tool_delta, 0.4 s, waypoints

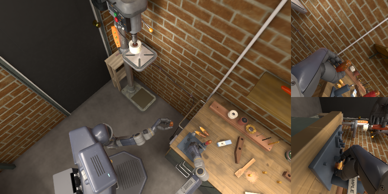R 354 1273 212, 52 61 59, -73 -3 68, 9, tips 14 29 125, 16 63 126, 6 44 75, -10 40 66, -21 39 60. L 161 1115 326, 100 1 -9, -9 0 -100, 16, tips 15 -30 124, 22 -61 126, 4 -61 126, -13 -60 121, -28 -56 109. Base. Camera 1295, -1 90 43, 100 1 0

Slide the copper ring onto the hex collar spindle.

R500500501500500500491t502506498i501495498m500500497r500500497l501500497 L500500500500500500485t502467486i498519493m501510496r500504498 B500500500
